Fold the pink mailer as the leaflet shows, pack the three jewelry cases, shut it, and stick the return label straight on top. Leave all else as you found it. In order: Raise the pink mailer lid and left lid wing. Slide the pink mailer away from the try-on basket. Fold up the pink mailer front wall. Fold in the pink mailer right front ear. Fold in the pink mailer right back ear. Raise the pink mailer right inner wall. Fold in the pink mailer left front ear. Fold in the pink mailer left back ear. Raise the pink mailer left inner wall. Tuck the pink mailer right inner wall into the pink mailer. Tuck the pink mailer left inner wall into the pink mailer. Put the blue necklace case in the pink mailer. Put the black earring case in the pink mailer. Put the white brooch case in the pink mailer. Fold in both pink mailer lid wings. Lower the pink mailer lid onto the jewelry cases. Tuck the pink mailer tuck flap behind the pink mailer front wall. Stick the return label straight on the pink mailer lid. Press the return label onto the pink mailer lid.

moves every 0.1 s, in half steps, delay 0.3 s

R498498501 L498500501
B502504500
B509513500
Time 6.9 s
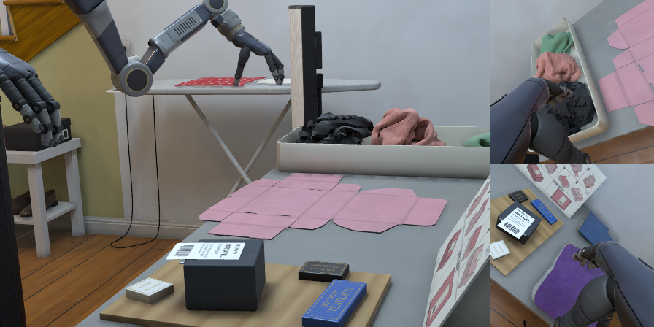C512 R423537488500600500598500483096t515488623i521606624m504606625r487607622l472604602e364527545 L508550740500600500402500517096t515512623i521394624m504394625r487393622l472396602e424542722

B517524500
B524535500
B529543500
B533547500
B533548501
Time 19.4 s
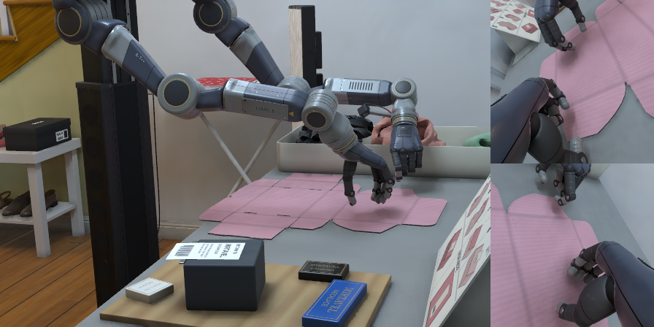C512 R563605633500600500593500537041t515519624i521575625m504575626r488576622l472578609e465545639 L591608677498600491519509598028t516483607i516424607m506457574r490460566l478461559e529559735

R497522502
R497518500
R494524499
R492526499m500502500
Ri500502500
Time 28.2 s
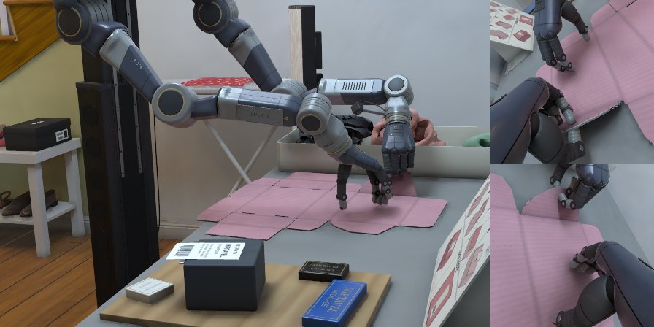C512 R560606635502600497592499540071t515505625i521591626m504592625r487594622l472595607e460552639 L584606669498600494523506597000t517469606i520452603m506457570r490460562l479461556e527561732

R415502557480480488500 Lt502489491m500500497r500499497l500499498
R415502557482480486500
R415502557480480488500 L498500501502500499500m500499498l500499499
R415502557480480488500 Lm500499498r499499499l500499499
R415502557480480488500
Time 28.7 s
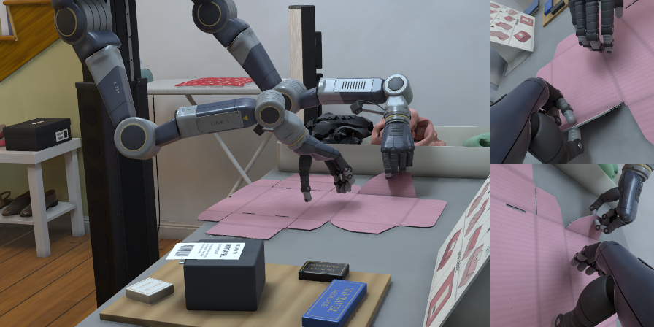C512 R538604650517597480583496556078t515500625i521594626m504593625r487594622l472595607e431572648 L584605669498600494523506597000t517468608i520451606m506456565r490460558l479460552e527561732

R416502555480478488500
R423514550480480488500 Lr500498499
R434530542484484490500
R457532526491490495500
R482524509
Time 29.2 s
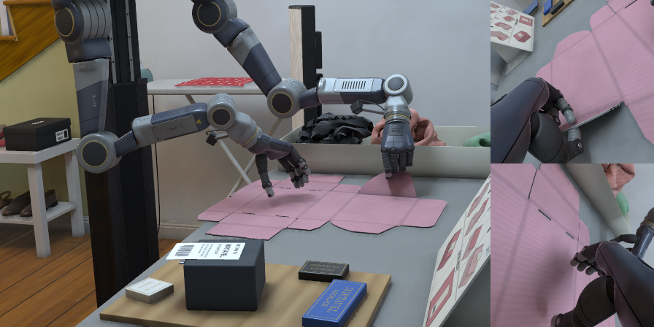C512 R518604663533589469572498570078t515500625i521594626m504593625r487594622l472595607e410578661 L584605669499600494523506597000t517468608i520451606m506455563r490459556l478458551e527561732

R496520501 L496492501500500497500e499502508
R497520500 L491480502501500494500
R497522500i502500500 L482464506498498491500
Ri503499500 L475448510499498488500
L462438517498498484500
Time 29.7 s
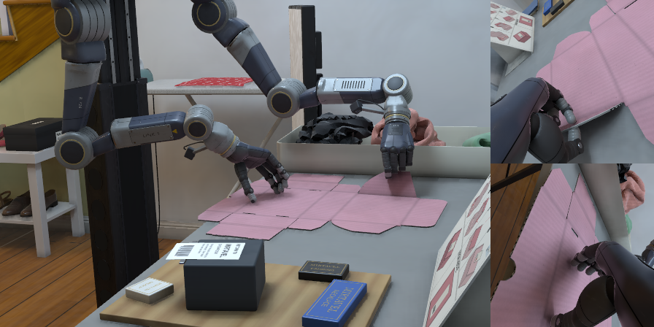C512 R509610669541585466566499575078t515500625i519594625m504593625r487594622l472595607e398577672 L584605669499600494523506597000t517468608i520451606m506455563r490457556l478458551e527561732

R499518498498500504500 L452434523496498482500
Rt503500500i504497501 L440434527495500481500
Rt504500500 L429438530497500480500
Rt505500500i505496501 L422450533497498480500
L420464534496498482500t501490491i503514489
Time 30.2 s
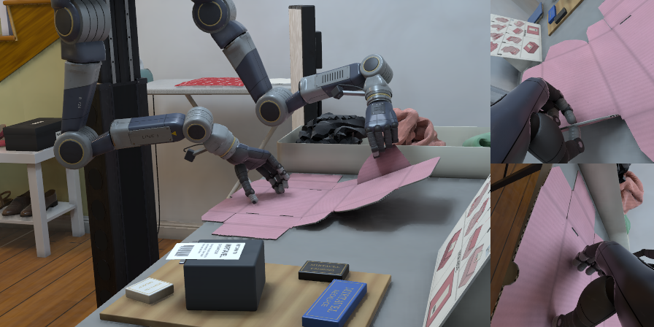C512 R509610669542584466566498575079t512500624i518596624m504593625r487594622l472595607e397577672 L576591673512599491523506597000t518467608i520452606m506455563r490457556l478458551e518568737

Rt505501500i505495501 L440478524499500488500
Ri505495501 L472492509500500497500
Rt505501500i505494501 L493500501
Ri505494502
Rt505502501 Lt504489492i502511491
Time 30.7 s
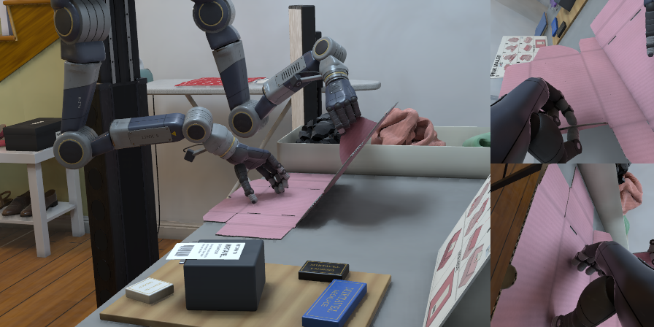C512 R509610669542584466565497576079t514499624i520595625m504593625r487594622l472595607e397577672 L558579681532594487523505597000t515467609i520453606m506456563r490456554l478458551e499576742

Ri504493502 L511506494502500509500t502495496i501505496r500500501
L532512485503500513500t500501500i500499500r500500501
Rt504502501i504493501 L547518479504500515500t500502500i500498501r500500501
L551522475502500516500t500503499i499497501r500500499
L548524477503502513500t500504499i499496501r500500499
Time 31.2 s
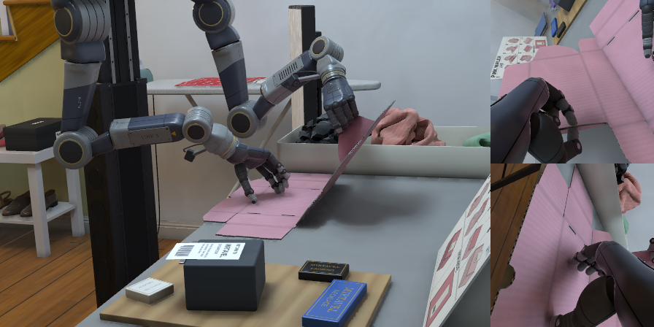C512 R509610669543584466566497575079t515500624i521595626m504593625r487594622l472595607e397577672 L560580680529595488523505597000t514468609i520453606m506456563r490456554l478458551e503575741

Rt504503500i504493500 L544524481503502510500t501507499i498486501m500501504r500501502l500501502
L530512489502500509500t501512498i498484501m500501507r500501504l500501503
Ri504492501 L514494499501500507500t501511496i498485500m500500505r500502507l501503504
L502476509501500504500t501508497i499490500m500500506r500501504l501501505
Ri504491501 L496464521501500504500t501505497m500500505r500503504
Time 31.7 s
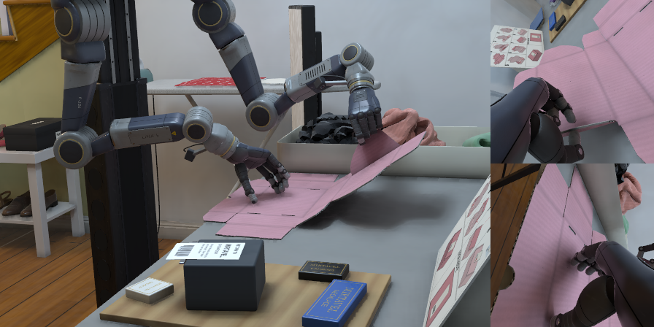C512 R509610669542584466566497575079t515499624i521595625m504593625r487594622l472595607e397577672 L572586675517598491523505597012t515476609i519443607m506456565r490457556l478459552e515570738

Ri504491501 L504472548504494505500t501500498r500502504l500500503
Rt504504500i504490501 L524494576508486507500t501495499m500500502
L530512591509480511500t501493500l500500502
Rt503504501 L530522593507480512500r500499501
Ri503490501 L524538586503482513500t500497500
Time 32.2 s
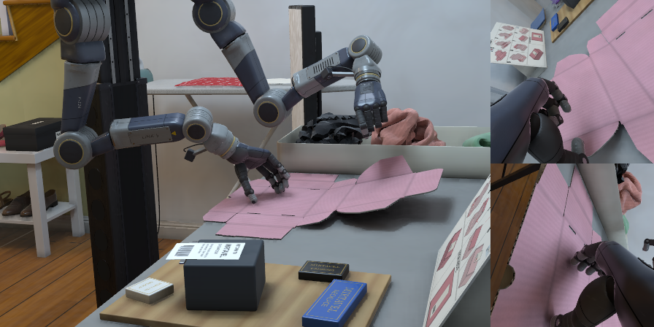C512 R509610669542584466566497575079t515500624i521595625m504593625r487594622l472595607e397577672 L573581680513599492522505598026t517484607i517430608m506457573r491461563l479461558e518568739

Ri503489501 L515556577501484514500r500499501
Ri503489502 L508568572500484516500
L507570571498484517500
L505548549499488511500
Ri503488501 L500538526t499505503
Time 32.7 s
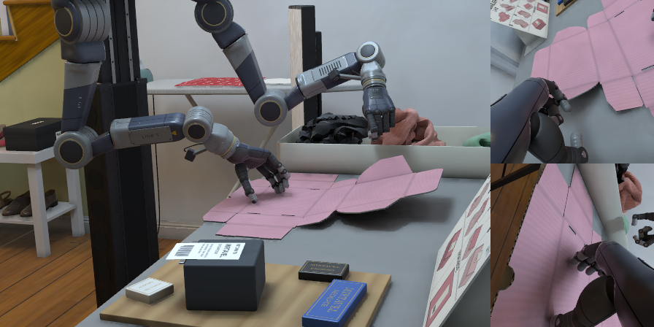C512 R509610669542584466566497575078t515500624i521594625m504593625r487594622l472595607e397577672 L580589704501600498504502600019t517477606i517430608m506457574r491460566l478461560e516569745

Lt499510505
Ri503487501 L499534506498500504500t498513507
Rt504501500i503487501 Lt498515508
Rt504501500i503487501 Lt498517508
Rt504500500i503486501 Lt497518508
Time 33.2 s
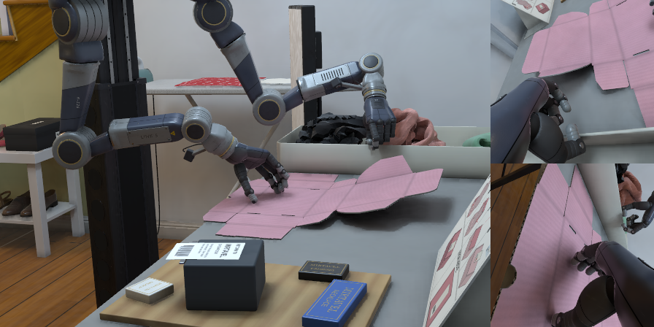C512 R509610669543584466566497575077t515502625i521595625m504593625r487594622l472595607e397577672 L581596714495600497496502600009t518467600i517430608m506457574r491460566l478461560e515569747

Lt501504503i499498502m500500501
Lt521494506i499483508m499499515r499500502l501501501
Rt504499500i503485501 Lt541476501i501460508m498476543r498494531l500500513
Rt504500500 Lt548459491i506441494m497425545r494455554l493481539
Lt531450477i508448481m499395509r489410536l483440538
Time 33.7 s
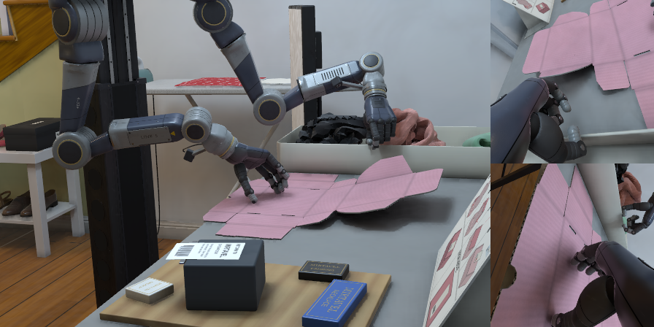C512 R509610669543584466566497575077t515502624i521595625m504593625r487594622l472595607e397577672 L581595714495600498495502600010t519467602i517428609m506457575r490460566l478461560e516569748

Lt498451470i509471482m500418483r492401505l479424512
L493530495t489470480i506489489m501463478r494407492l487437486
Ri504488500 Lt491487491m501491491r502476484l498475486
Lt494496498m500497497r501495494l502492494
Ri503490500 L499502498t496498501i500499500m500497496l501496496
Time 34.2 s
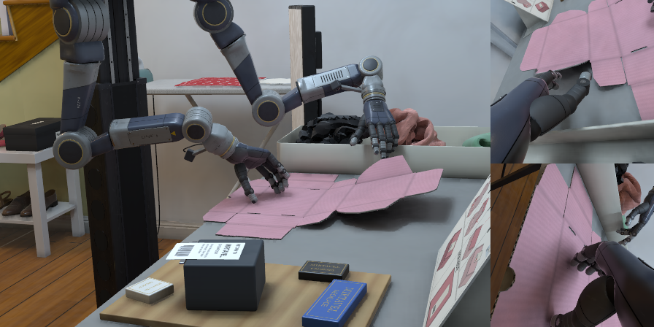C512 R509610670543584466566497575077t515500624i521592626m504593625r487594622l472595607e397577672 L580600715494600497495503600034t565403578i525359599m504350607r481368610l460395599e514570748

Ri503490501 L499534496497494502500
L498568491493488508500
L495580484492488509500
L493572472494488505500t500499500
Rt502502500i503490501 L481552454498492504500t498499500
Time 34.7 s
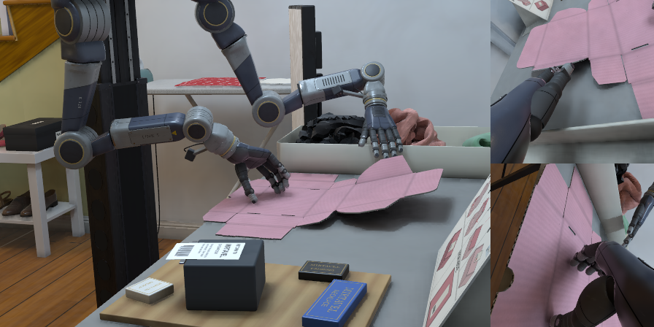C512 R509610670543584466566497575077t516500624i521592625m504593625r487594622l472595607e397577672 L581605714491599494492505600031t557397575i527356597m504346602r482355597l461377585e513571747

L468544436t500499500
L464538422t501501500
Rt502500501 L472516425t501500500
Rt502500501 L475498449496502508500t498499500
Rt501500501i503493502 L483478478495506504500i500499499
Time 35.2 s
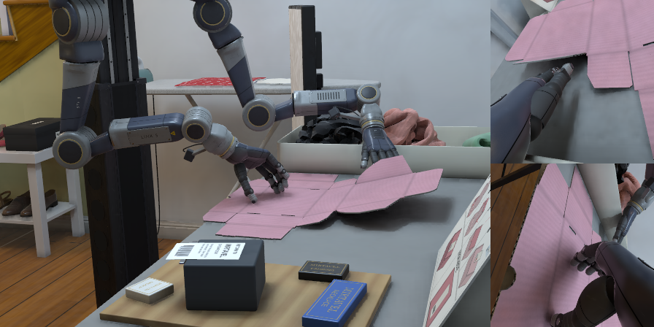C512 R509610669543584466566497575076t515501624i521593625m504593625r487594622l472595607e397577672 L577616702491599491485508599030t557397574i527356597m504346601r482355597l461377585e507573744

Ri504495501 L479446499498508497500t498499500
Rt501501500i504497501 L467432510501510492500i501500499
Ri504498501 L455434517501512489500t498499500i503499499
Ri505499500 L446446519500514487500t500500499i504497496
Rt500501499i505500500 L440460521500514487500t501500500i504499498
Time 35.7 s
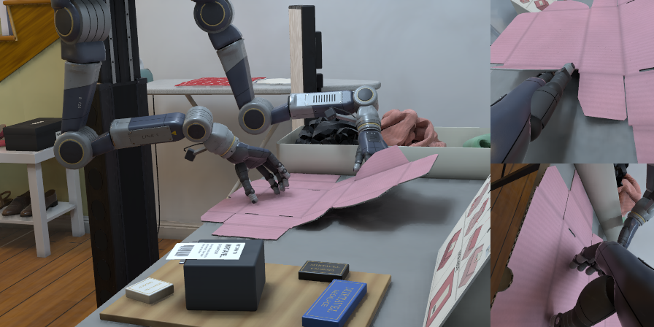C512 R509609669543584466566497575075t516500625i520588626m504593625r487594622l472595607e397577672 L571610695490599490489509599030t557397574i524357598m504346601r482355597l461377585e504574743

Ri505501500 L436472522501516489500t499500500i505500499
L434482523502516493500
Ri505502500 L434492523502516499500i506498497
Rt500499500 L433502522500518500500t499499500i507498496
Ri505503500 L435510521500518500500t499499499i508499496
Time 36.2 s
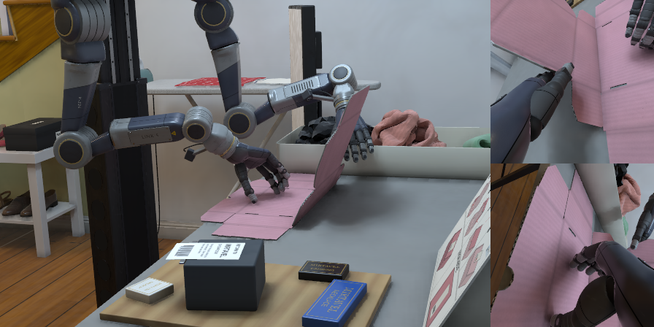C512 R509609669543584466566497575075t516501624i521589626m504593625r487594622l472595607e397577672 L558598701500600491501509600029t557397574i524358599m504346601r482355597l461377585e491577744

Rt499499501 L436520519503518500500i508499497
Ri506504500 L441528516503518500500t496498499i509499496
Ri506505500 L456528512503514500500t497498499i509501498
Ri506505500 L472522507503512500500i509501499
Ri506505500 L484514505i508501500
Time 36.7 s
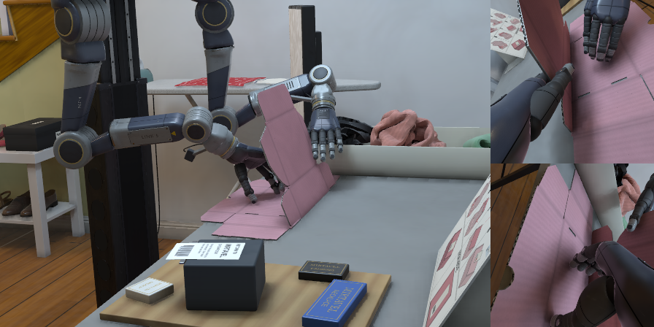C512 R509610669543584466566497575076t515500624i521590626m504593625r487594622l472595607e397577672 L543601706499600490512510599030t557397575i523357596m504346601r482355597l461377585e480578744

Ri506505500 L488512504
Rt501500499 Li510502503
Ri506506500 Lt501501500i511503505
Lt501501501i511504506
Ri506507499 Li512505506
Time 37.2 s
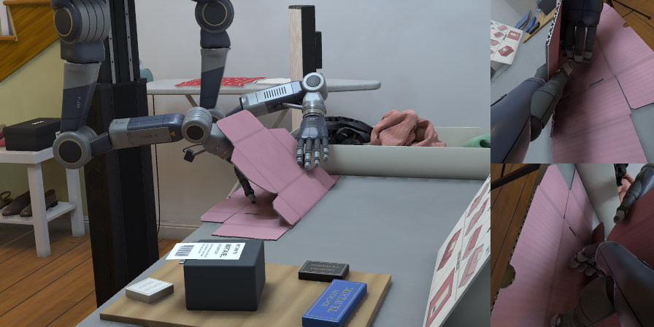C512 R509610669543584466566496575077t514500625i521591626m504593625r487594622l472595607e397577672 L537605708498600490517510598031t555395574i524353590m504346601r482355597l461377585e474578743

L494504499503508498500
Rt500497500i507511499m500503500r500503500l500502499 L500496497503506498500i513505506
Ri507511499 L512482496504502499500i514506507
Rt500497501i507512499 L531470491504496499500i512506506
Rt500500501i507512498 L552466485503492498500i508505505
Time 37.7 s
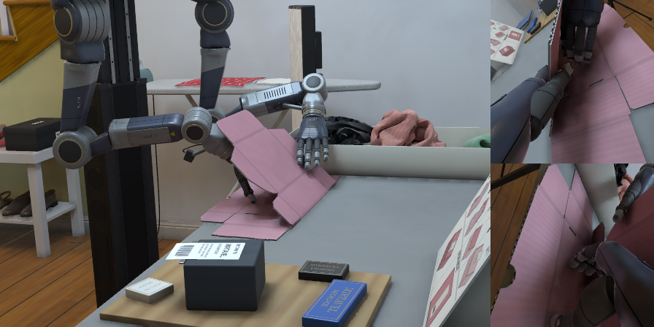C512 R509610669543584466566497575077t515500624i521591625m504593625r487594622l472595607e397577672 L537605708498599490516511598032t556396575i525353591m504346601r482355597l461377585e475578743

L567470488500488497500t499499500i503505505
Ri504504499 L575482495502486499500i499504505
R494500499499498508500t501506501i501497501m500499500 L577494508500488500500t500500499i498502503e561492510
R493466491502496509500t501511501i500493501m500497500 L577504526500488500500t501500500i497500501
R492446481508502507500t501511501i499491502 L565504548500490500500t501500500i495497497
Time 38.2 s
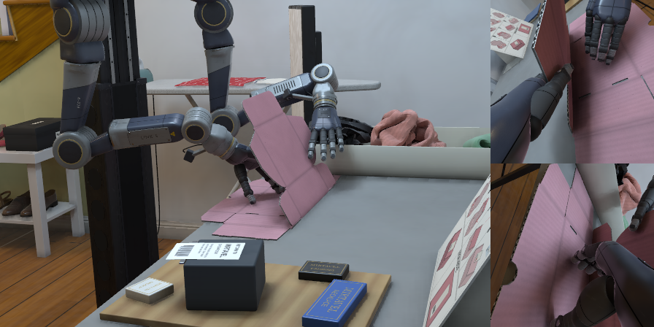C512 R509610668542584466566497575086t514496624i521600625m504596625r487596622l473595607e397577672 L548598706499600491509509599029t556396575i537359599m504346601r482355597l461377585e485578744

R485456474515514506500t500496499i499498500m500501500 L549500566500494500500i493496496
R479476470519524505500 L520484568500492500500t499500500i494496496
R479484470519528505500t500492499 L485460552499486498500i496498498
R479488470519526505500 L459442532498480497500
R480488468519526505500 L444436516498476497500
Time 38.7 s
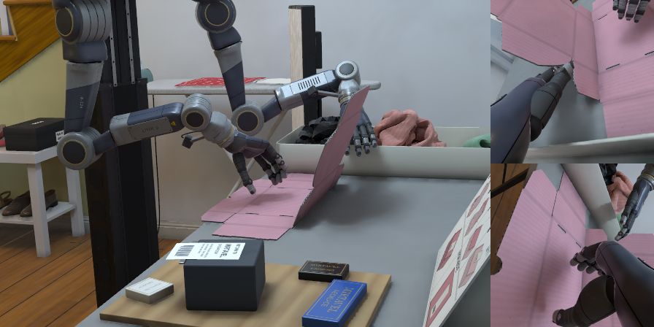C512 R506602664536589471570495571076t515503625i521594626m504594625r487596622l473596607e399577672 L567598717498600491498509600029t556396574i529358598m504346601r482355597l461377585e501575747

R480490468521526507500 L452452504499480498500
R483490468521528507500 L474478500
R484490470519528505500
R481488469519526505500
R479488470519526505500
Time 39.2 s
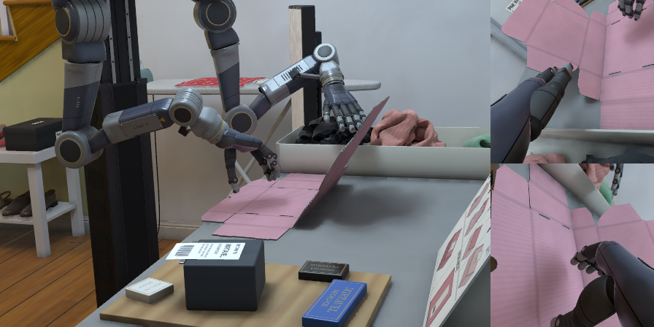C512 R501599657526595480585488551082t515498624i521596626m504595625r487596622l473596607e398577673 L558585723502599489482511598030t556396574i527357597m504346601r482355597l461377585e492577746

R479490470519526505500
R481490469519526505500
R481488469519526505500
R486490475514520505500
R491496489507510502500
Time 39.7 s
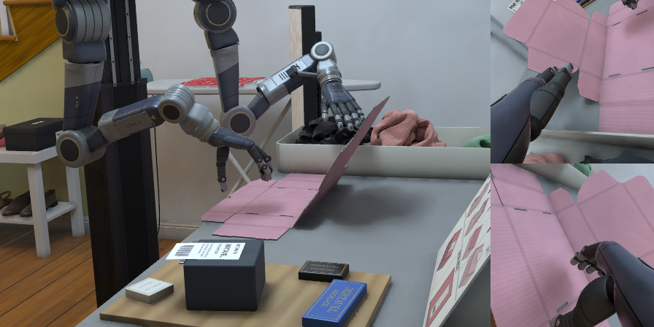C512 R496596648517598495596485523082t515498624i521596626m504595625r487596622l473596607e399577675 L557585723502599489482511598030t556396574i527357597m504346601r482355597l461377585e492577746

hold
hold
hold
hold
hold
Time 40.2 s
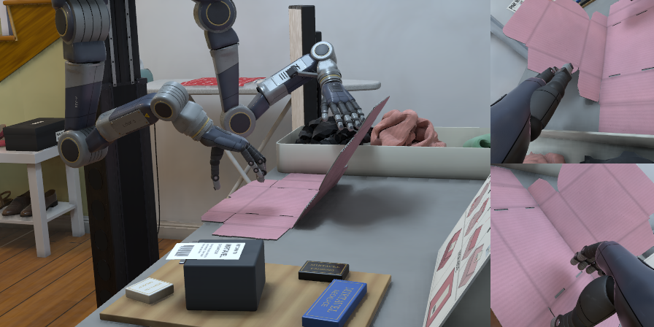C512 R493595644514599501599486510082t515498624i521596626m504595625r487596622l473596607e400577675 L557585723502599489482511598030t556396574i527357597m504346601r482355597l461377585e492577746

R498502501
L497498502
R498500501
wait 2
R500494500 L497494500
R500482500e502484499 L497482500e500482503
R498466501e501464502 L497464500e500464503
R496456501e500456500 L498454501e500456500
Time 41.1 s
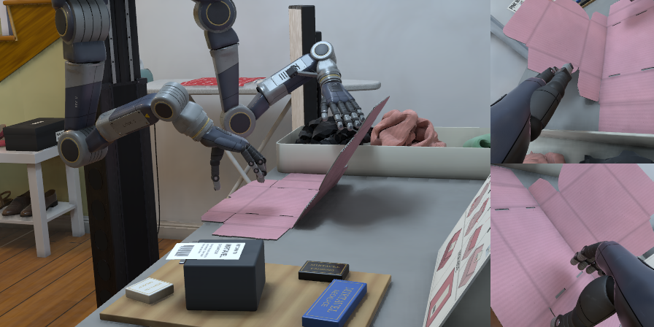C512 R493595645514599501599486510082t515498624i521596626m504595625r487596622l473596607e400577675 L557585723502599489482511598030t556396574i527357597m504346601r482355597l461377585e492577746

R496456501e502458499 L498456501e502458499
R498464501e500460500 L497464500e497462500
R499480498e500476500 L497480500e497476500
hold
hold
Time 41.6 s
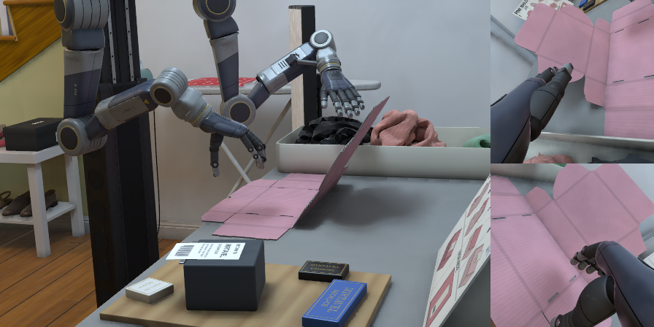C512 R493586645514599501599486510082t515498624i521596626m504595625r487596622l473596607e400569674 L557576723502599489482511598030t556396574i527357597m504346601r482355597l461377585e493569746

hold
R498498501
hold
B500495505
B501484518
L496498498 B502470533
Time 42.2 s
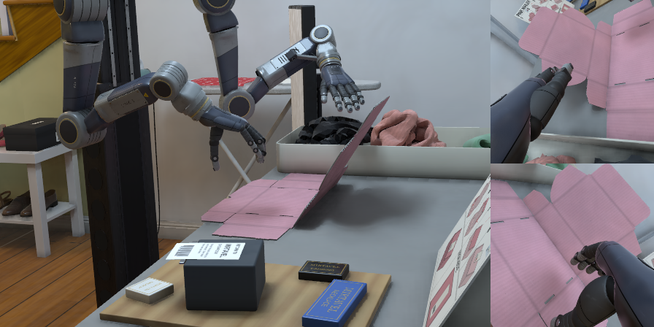C512 R493583644514599501599486510082t515498624i521596626m504595625r487596622l473596607e400566675 L557573723502599489482511598030t556396574i527357597m504346601r482355597l461377585e492566746

B503457547
B504447557
B505442563
B505440565
B505442564
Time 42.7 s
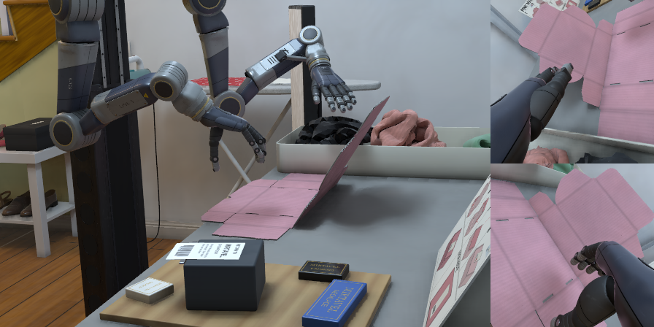C512 R493583642514599502597486519082t515498624i521596626m504595625r487596622l473596607e397566663 L549574726503599489473511596030t556396574i527357597m504346601r482355597l461377585e482566742

B504448558
B503458547
B502470534
B501484518
hold
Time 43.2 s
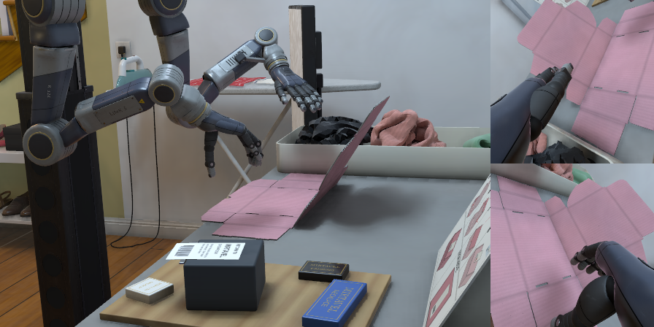C512 R491583632513599506590486541082t515498624i521596626m504595625r487596622l473596607e393566631 L526573727505599491451511587030t556396574i527357597m504346601r482355597l461377585e457566728

hold
hold
hold
hold
hold
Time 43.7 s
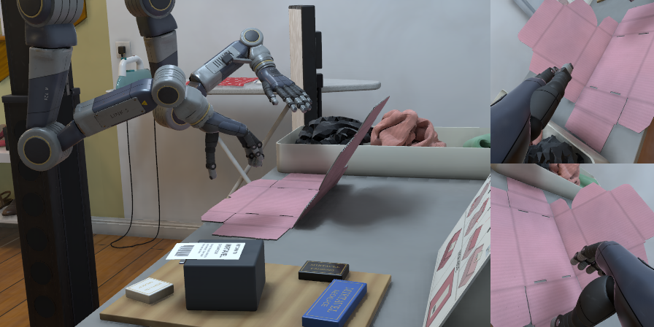C512 R491583631512599506587486547082t515498624i521596626m504595625r487596622l473596607e393566622 L520574728506599491446511583030t556396574i527357597m504346601r482355597l461377585e451566724

Lt510507504i499504505m500503503r500501501
Lt522532520i497514514m500513511r501506506l500501502
Lt514562538i496523520m500529519r503515514l503505506
Lt480584544i496531520m500534518r504523517l507511512
Lt442584530i497522513m500526511r504528516l509512512
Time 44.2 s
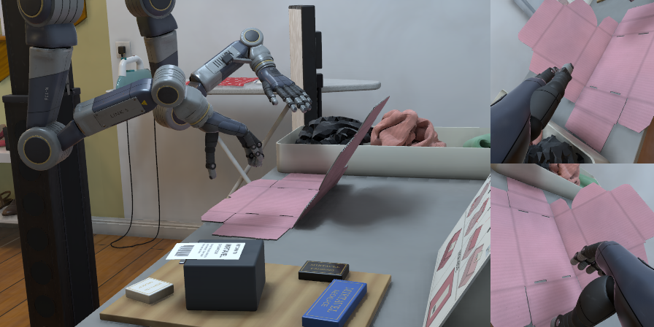C512 R491583630512599506587486547082t515498624i521596626m504595625r487596622l473596607e393566622 L520573727506599491446511583032t562401577i526359600m504348604r482356598l461377585e451566724

Lt447556511i498514506m500518505r502519510l508513510
Lt472527499m500511502r501513505
Lt489510497i500502501l502505503
Lt494504499l501503502
Rt500499500i499501500m500499500
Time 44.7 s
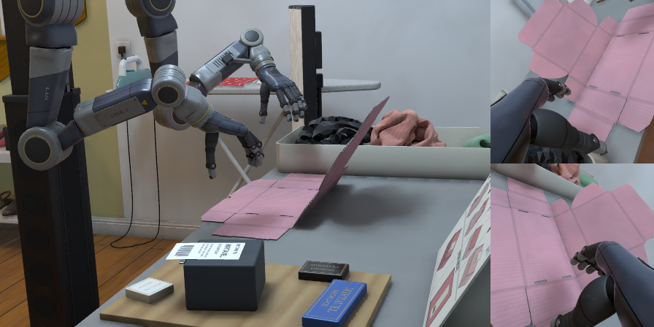C512 R491583630512599506587486547082t515498624i521596626m504595625r487596622l473596607e393566622 L520573727506599491446511583096t523506625i521394624m504390625r487388620l471393600e451566724

Rt500497500i498504500m500486498r500491499l500499500
Rt500494499i496507499m500464483r500469491l502478504 Ll501501501
Rt500492499i495508498m501454461r502447465l506451490
Rt500493499m502467458r503457449l506447463 Ll500499499
Rr502480462l504470452
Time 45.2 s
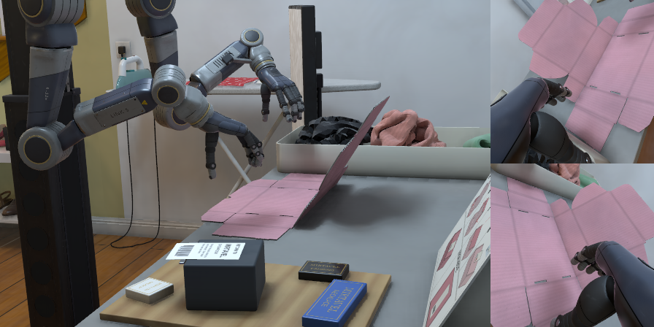C512 R491583630512599506587486547081t515496624i520599626m504585623r487590621l473593608e393566622 L520573727506599491446511583096t515512623i521394624m505394625r487393621l472397603e451566724

Rl500495466
Rm500499494r500500497l500502488
Ri500497501r500500495l500501496 Lt500497501i500501500r500502500l499499500
R495504504500504500500t500509502i500486502 L502506486502510499500t500486501i500509501m499509500r500510500l500509504
R493512511500512500500t501516501i500484499 L507518464503524500500t500484501i500514501m499512500r500513500l500510505
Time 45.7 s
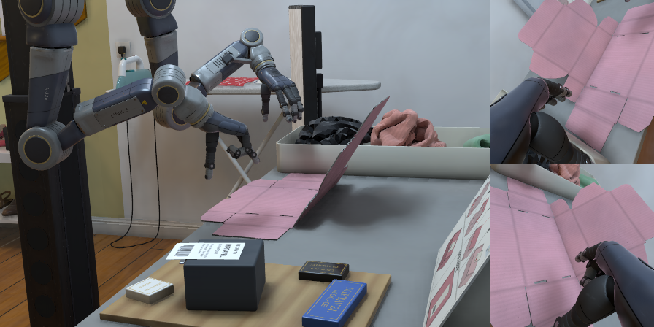C512 R491583630513599506587486547071t515488623i515606624m506544579r490540571l479538564e393566622 L520573727506599491446511583096t515512623i521394624m505394625r487393621l473399604e451566724

R491518515500518500500t501514499i500487495 L510526451506534501500t500488500i500514501m500511500r500512500
R488520514500518503500t500510495i500489486 L511528449506536501500t500496500i500511500m500512500r500512500
R488520514500518503500t500509489i501489484 L512526447506536501500t500495500i500504500m500505500r500506500l500503501
R488518514500518500500t500511484i500494490 L512526447504536499500i500503500m500505500r500504500
R487518515500518500500t500506490i501497495 L512528447504536499500m500501500
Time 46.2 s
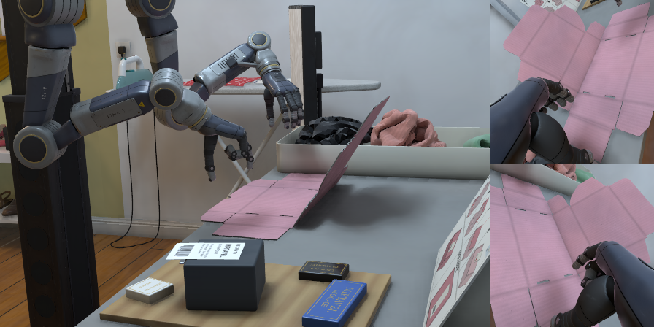C512 R490586632513599505591486540048t516502624i515588623m506543575r490540567l479539560e389565624 L521577721504600493459508591075t515497624i521408626m504405625r487406621l473409608e452566724

R487518515500518500500t500505493i500499499 L509528447504536502500t500490500i500506500m500503500
R488520514498518501500t499501500i500499499m500500499r500500499 L509528447504536502500t500497500i500501500m500501500
R488520514498518501500t500507498i501494498m500500497r500500497l500501498 L511530443504536499500t500502500i500499500m500502500l499497499
R488520514501518502500t500501500i500498500m501500500r500500499l500501500 L508536433504534499500
R488518514501518502500t501504498i501496499m500500499r500501498l500500499 L502542422503530500500
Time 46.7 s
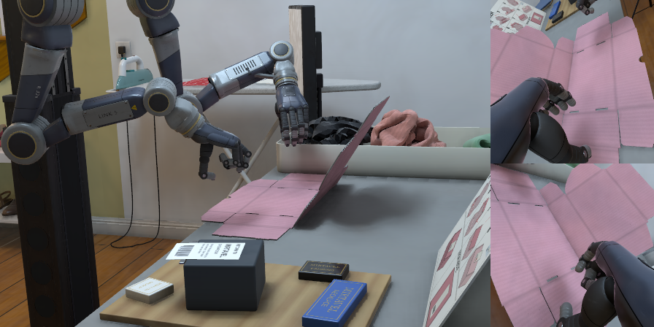C512 R487592637512599503597488522029t516516608i516577607m506543574r490540567l479539560e381562627 L525586705500600497496503600058t515488624i521417626m504413626r487413621l473413610e460564726

R485518514498518501500t501498499i500503501m500500502r500500501l500500501 L497548416502520499500
R485520514498518501500 L491550413502510499500
R488520514500518500500t500498500i499503501m500500501 L485552413
R488518514501518502500 L485552413
R487518515501518502500l501500500 L488542436
